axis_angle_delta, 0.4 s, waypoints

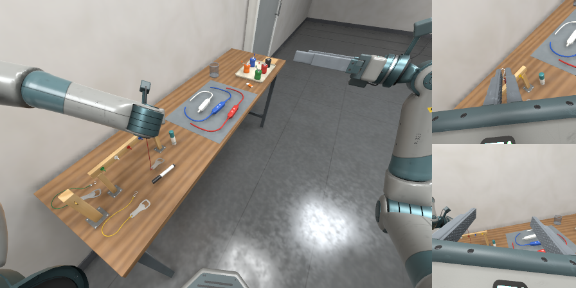R 657 -190 553, 52 85 -7, 81 -52 -28, 128. L 614 343 346, 68 53 -50, 46 -85 -26, 9. Base. Camera 134 8 757, 66 6 -75, 10 -100 0

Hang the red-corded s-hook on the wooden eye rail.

right position: 0.0 0.0 0.0; rotation: 0.36 -0.92 0.14 0.1
left position: -3.7 2.4 -11.2; rotation: -0.12 -0.18 0.98 5.1; gripper: 0.5
base: 0.0 0.0 0.0
